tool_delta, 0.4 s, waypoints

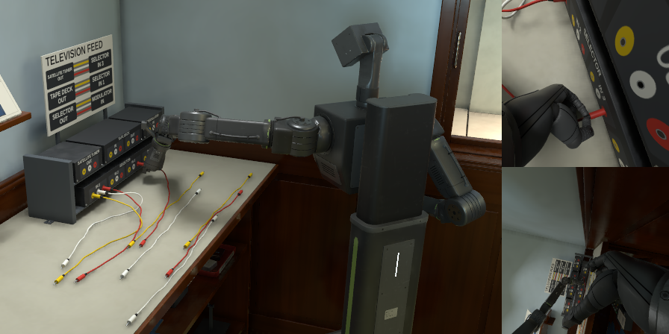R 373 829 2127, -78 -50 -37, -52 18 84, 81, tips 13 -11 103, 18 89 104, 4 90 105, -10 90 102, -23 87 86. L -343 845 2190, -33 58 74, 21 -72 66, 0, tips 14 -32 90, 15 -45 93, 5 -37 53, -9 -35 48, -18 -33 44. Base. Camera 892, 1 36 93, 100 -3 0

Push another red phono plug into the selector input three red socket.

R499501501t500500500i500500500m499500500r500500500l500501500 L500499501500500500506t501508501i499490499m500501507r500501505l500500506 B500500500
